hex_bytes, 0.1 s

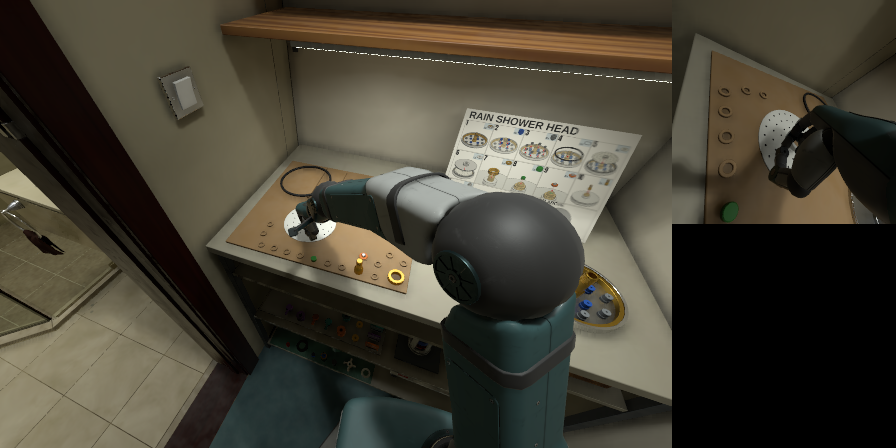R -78 548 500, -1 100 1, -45 -1 89, 4, tips 18 33 106, 18 60 108, 6 45 64. Base. Camera 581, 0 72 70, 100 0 0

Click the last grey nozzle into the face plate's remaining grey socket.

7097637FF7FA816865FFF800800800800800800800800800800800800
